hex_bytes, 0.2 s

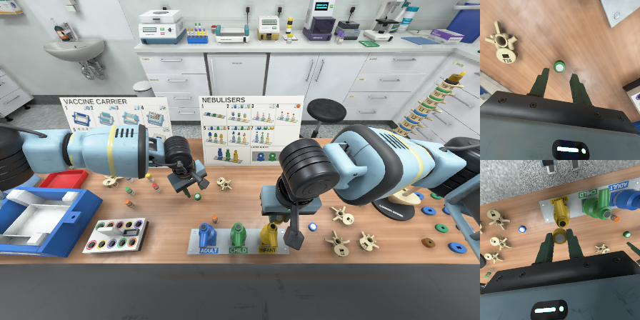R 99 407 148, -2 100 0, -100 -2 -3, 25. L -170 533 294, 0 100 0, -78 0 -62, 41. Base. Head 0 50. Camera 591, 0 77 64, 100 0 0

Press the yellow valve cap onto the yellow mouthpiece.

83F844817800800800DEC7FC7FE8148008008009F9800800800800800
